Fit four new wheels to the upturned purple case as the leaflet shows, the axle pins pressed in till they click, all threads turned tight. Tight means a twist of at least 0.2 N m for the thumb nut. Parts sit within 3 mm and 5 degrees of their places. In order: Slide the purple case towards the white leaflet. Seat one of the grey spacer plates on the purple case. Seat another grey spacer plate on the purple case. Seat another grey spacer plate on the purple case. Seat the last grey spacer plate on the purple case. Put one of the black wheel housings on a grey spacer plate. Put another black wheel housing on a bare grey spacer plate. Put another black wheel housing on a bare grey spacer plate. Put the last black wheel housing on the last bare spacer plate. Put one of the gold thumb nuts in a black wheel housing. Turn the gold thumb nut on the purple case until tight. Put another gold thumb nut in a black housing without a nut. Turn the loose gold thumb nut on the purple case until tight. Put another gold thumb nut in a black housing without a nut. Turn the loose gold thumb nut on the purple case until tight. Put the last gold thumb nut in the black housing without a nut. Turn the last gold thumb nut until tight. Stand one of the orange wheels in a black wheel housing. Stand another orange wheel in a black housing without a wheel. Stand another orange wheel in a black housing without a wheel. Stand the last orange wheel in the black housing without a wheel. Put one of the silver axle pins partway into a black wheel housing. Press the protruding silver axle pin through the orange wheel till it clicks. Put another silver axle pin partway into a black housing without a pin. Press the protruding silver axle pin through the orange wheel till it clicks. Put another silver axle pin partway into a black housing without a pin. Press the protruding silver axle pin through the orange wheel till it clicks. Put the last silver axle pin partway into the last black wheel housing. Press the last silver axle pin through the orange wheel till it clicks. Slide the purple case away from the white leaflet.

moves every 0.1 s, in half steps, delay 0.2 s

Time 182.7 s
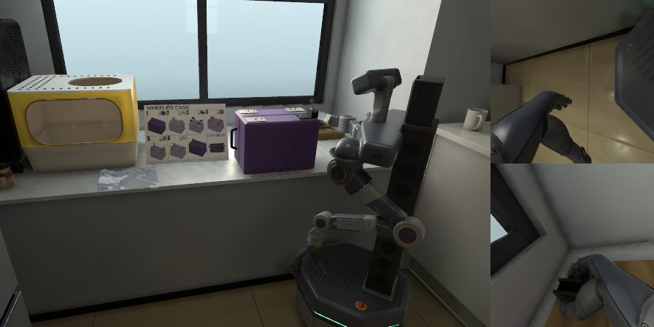C524 R629667813477553581596500527054t515512625i523581626m506581625r490540566l479539560e647635694 L575738516524586455579456457096t515512623i521394624m504394625r487393622l472396602e645664485

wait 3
Rt500505500i500495500m500495500
hold
Ri500495500m500495500
Rt500504500i500495500m500495500
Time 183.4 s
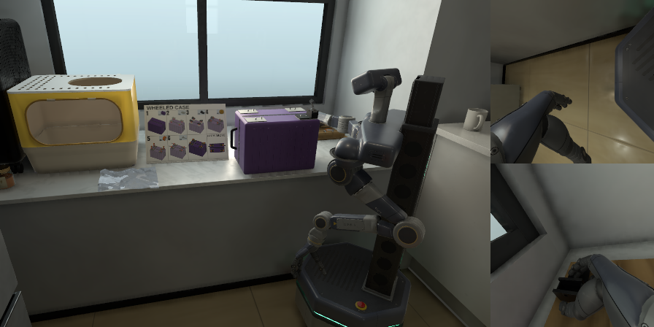C524 R629667814477553581596500527047t515516625i523577626m506578625r490540566l479539560e647635694 L575738516524586455578456457096t515512623i521394624m504394625r487393622l472396602e645664485

Rt499504500i500494500m500495500
Rt499504500i500494500m500495500
Rt500505500i500494500m500495500
Rt500505500i500494500m500495500
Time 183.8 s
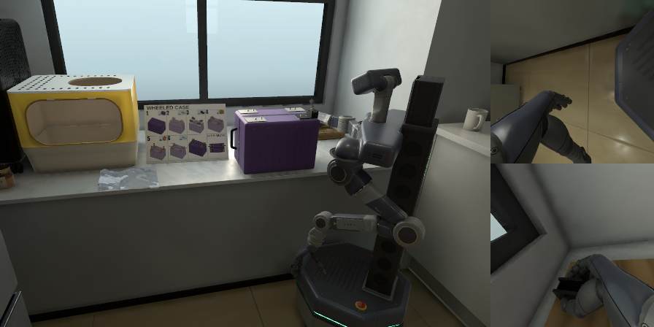C524 R629667814477553581596500527036t515520625i523571626m506572625r490540566l479539560e647635694 L575738516524586455579456457096t515512623i521394624m504394625r487393622l472396602e645664485

Rt500505500i500497500m500495500
Rt500502499m500499499
Rt501513497i499493498m500495498r500500499l500500499
Rt502523493i499488496m499491496r500500497l500500497
Rt503530490i498485495m499487495l501500497
Rr500500497
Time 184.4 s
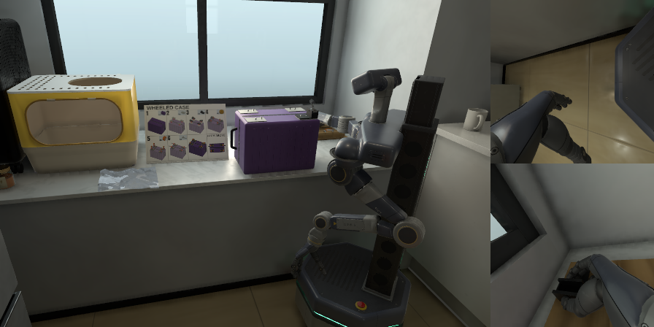C524 R629667814477553581596500527030t515523624i524567626m507568625r490540566l478539559e647635694 L575738516524586455578456457096t515512623i521394624m504394625r487393622l472396602e645664485

Ri498484495m500487495r500500497l501501498
R501496498r500500497l500500498
R501492498r500500497l500500498
R499486497r500500497l500500498
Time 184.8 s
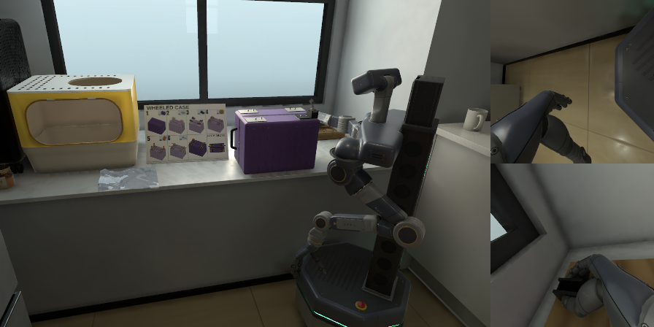C524 R629667814477553581596500527028t515524624i524567625m507568625r490540561l479540555e647635694 L575738516524586455579456457096t515512623i521394624m504394625r487393622l472396602e645664485

R499476497
R501468498t502521495i498488497m499490497r500501497l500501498
R501464498t502520495i498489497l500501498
R501466498t503523493i498487496m499489496
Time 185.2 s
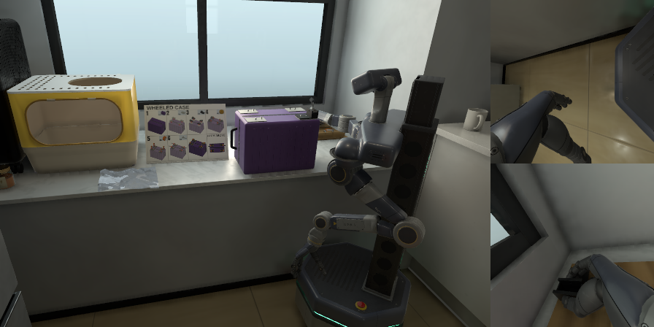C524 R629662814477553581596500527029t515524624i524567626m507568625r491540558l479541553e648633695 L575738516524586455578456457096t515512623i521394624m504394625r487393622l472396602e645664485

R501476498t503526492i498486496m499488496r499501499l500501499
R501488498t503529491i498485496m499487495
Rr499502499
Ri498485495
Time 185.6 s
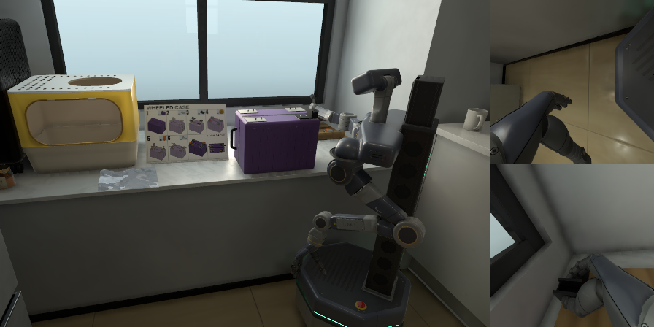C524 R629658814477553581596500527028t515524624i524567626m506567625r490541556l478542551e648631695 L575738516524586455578456457096t515512623i521394624m504394625r487393622l472396602e645664485

hold
B497497500
B490491500
B484485501
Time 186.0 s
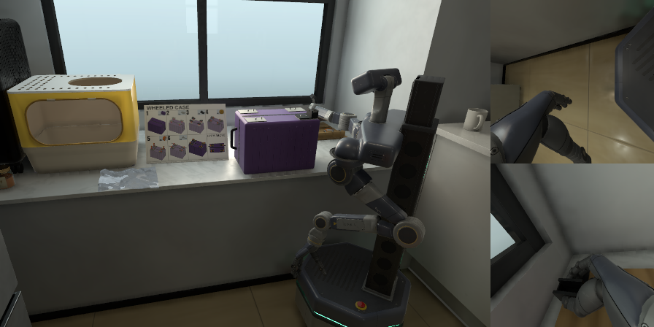C524 R629658814477553581596500527028t514524624i523566625m506567625r490543556l478542551e649631695 L576739516524586455578455457096t515512623i521394624m504394625r487393622l472396602e646664485

B484484501
hold
R495498497
hold
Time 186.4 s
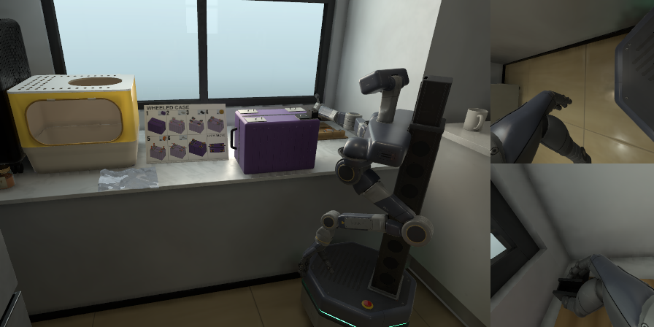C524 R639659816477553581596501527028t514524624i523566625m506567625r490543556l478542551e656631697 L584738518523586455579456457096t515512623i521394624m504394625r487393622l472396602e654664487

hold
R505498499502502501500
hold
R501498498500500500500
